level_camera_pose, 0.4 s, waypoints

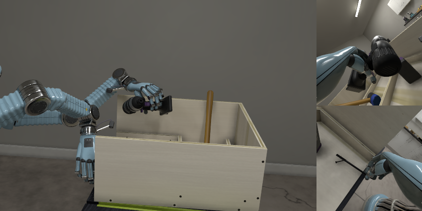R -203 722 1447, 6 97 23, 11 23 -97, 2, tips 16 79 126, 25 97 127, 6 98 127, -11 93 123, -27 95 106. L -6 505 1673, 38 86 -33, -50 49 71, 50, tips 16 -49 128, 24 -112 128, 6 -120 129, -12 -125 123, -28 -120 107. Camera 766, 2 28 96, 100 -6 0
R449680612506597523511523403002t500500500i500500500m500500500r500500500l500500500 L499626668538586467450549571050t500500500i500500500m500500500r500500500l500500500

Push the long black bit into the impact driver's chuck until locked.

R452676615503598520533518407000t501506499i499496499m500497499 L498625668538586467450549571035t499488500i500506498m499510497r500504500l501502501
